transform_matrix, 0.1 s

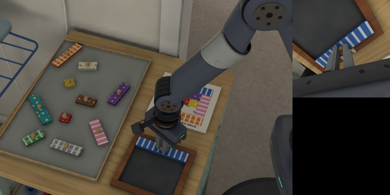R 470 -45 34, 3 -1 -100, 70 -71 3, 11. Base. Camera 542 641 1060, -2 -64 -77, -100 2 1
matrix: 0.715 0.699 0.032 0.470 0.699 -0.715 -0.007 -0.045 0.018 0.027 -0.999 0.034; gripper: 0.011
base: 0.000 0.000 0.000

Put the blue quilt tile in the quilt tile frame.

matrix: 0.714 0.699 0.018 0.470 0.700 -0.715 -0.004 -0.047 0.010 0.016 -1.000 0.032; gripper: 0.000
